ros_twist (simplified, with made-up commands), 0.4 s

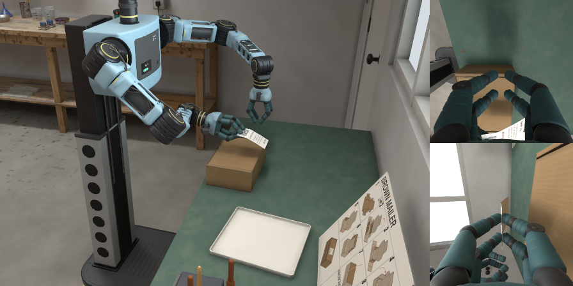R 448 45 936, 98 -3 -18, -18 0 -98, 0, tips 19 -5 131, 19 6 131, -19 7 130, -19 -4 131. L 490 200 929, 0 0 -100, 100 -2 0, 9, tips 19 12 131, 19 -13 131, -19 -13 131, -19 13 131. Base. Camera 757 -1347 1619, -25 85 -46, 96 28 1

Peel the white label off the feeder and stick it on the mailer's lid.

right_twist: {linear: {x: -0.012, y: 0.005, z: -0.007}, angular: {x: -0.01, y: 0.05, z: 0.00}}
right_gripper: {position: 0.000}
right_thumb: {thumb_x: 0.000, thumb_y: 0.000, thumb_z: 0.000}
right_index: {index_x: 0.000, index_y: 0.000, index_z: 0.000}
right_middle: {middle_x: 0.000, middle_y: 0.000, middle_z: 0.000}
right_ring: {ring_x: 0.000, ring_y: 0.000, ring_z: 0.000}
left_twist: {linear: {x: -0.004, y: -0.028, z: -0.001}, angular: {x: 0.00, y: 0.00, z: 0.00}}
left_gripper: {position: 0.009}
left_thumb: {thumb_x: 0.000, thumb_y: 0.000, thumb_z: 0.000}
left_index: {index_x: 0.000, index_y: 0.000, index_z: 0.000}
left_middle: {middle_x: 0.000, middle_y: 0.000, middle_z: 0.000}
left_ring: {ring_x: 0.000, ring_y: 0.000, ring_z: 0.000}
cmd_vel: {linear: {x: 0.000, y: 0.000}, angular: {z: 0.000}}
